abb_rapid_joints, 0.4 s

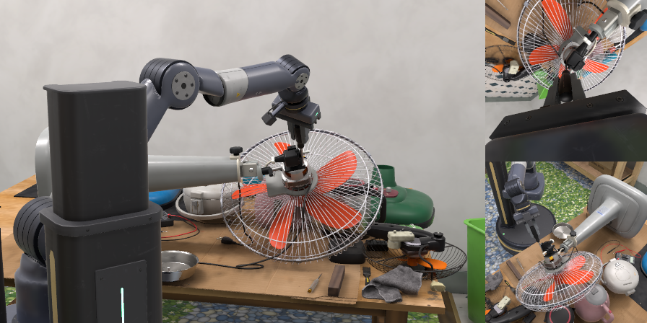R joints 85 51 34 24 63 -19, 204 -707 359, 41 -49 -77, 89 39 22, 21. Torso joints 321. Camera -1120 416 683, 79 -57 -22, -58 -82 1
MoveAbsJ [84.8,50.6,33.9,23.7,63.4,-18.8], vmax, fine, tool0;
g_MoveTo 20.5;
Set_torso [320.8];

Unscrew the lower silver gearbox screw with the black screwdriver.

MoveAbsJ [84.8,50.9,33.3,23.4,64.3,37.1], vmax, fine, tool0;
g_MoveTo 0.2;
